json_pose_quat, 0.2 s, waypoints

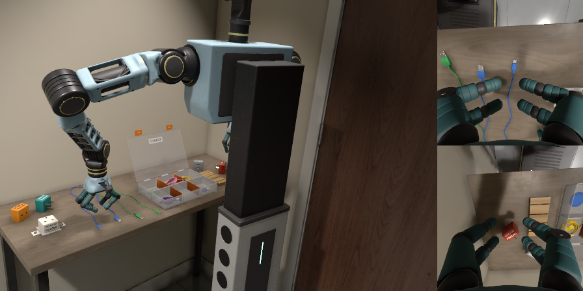R 360 -290 897, 0 0 -100, -10 99 0, 40, tips 19 -28 131, 19 28 131, -19 28 131, -19 -28 131. L 248 376 814, 0 -1 -100, -9 100 -1, 22, tips 19 19 109, 19 -19 109, -19 -19 109, -19 19 109. Base. Camera -864 750 1465, 75 -58 -33, -59 -80 8
{"right": {"position": [0.360, -0.290, 0.897], "rotation": [0.000, 0.051, -0.999, -0.001], "gripper": 0.040, "thumb": [0.019, -0.028, 0.131], "index": [0.019, 0.028, 0.131], "middle": [-0.019, 0.028, 0.131], "ring": [-0.019, -0.028, 0.131]}, "left": {"position": [0.248, 0.376, 0.814], "rotation": [0.002, 0.047, -0.999, 0.004], "gripper": 0.022, "thumb": [0.019, 0.019, 0.109], "index": [0.019, -0.019, 0.109], "middle": [-0.019, -0.019, 0.109], "ring": [-0.019, 0.019, 0.109]}, "base": [0.000, 0.000, 0.000]}

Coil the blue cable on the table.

{"right": {"index": [0.019, 0.028, 0.132]}, "left": {"position": [0.249, 0.383, 0.813], "rotation": [0.004, 0.025, -1.000, 0.000]}}
